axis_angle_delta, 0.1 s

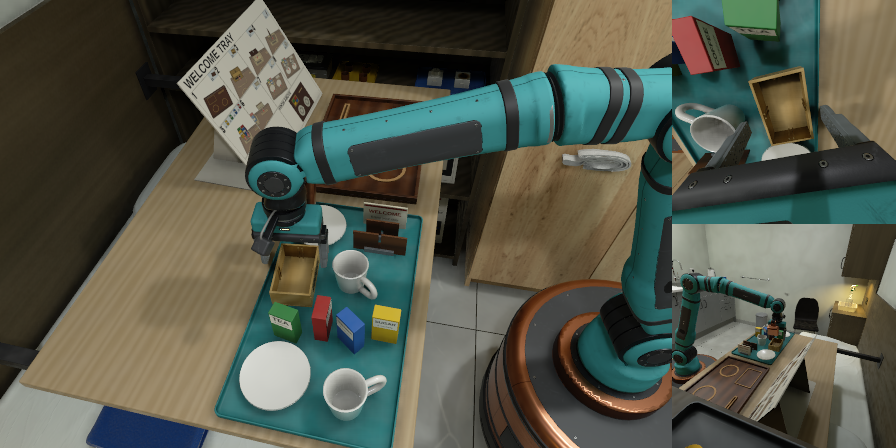R 775 184 75, 0 0 -100, 99 16 0, 97. Camera 544 644 727, 20 -64 -74, -96 -27 -4

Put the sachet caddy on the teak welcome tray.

position: 0.1 0.0 -1.7; rotation: 0.06 -0.65 -0.76 0.6
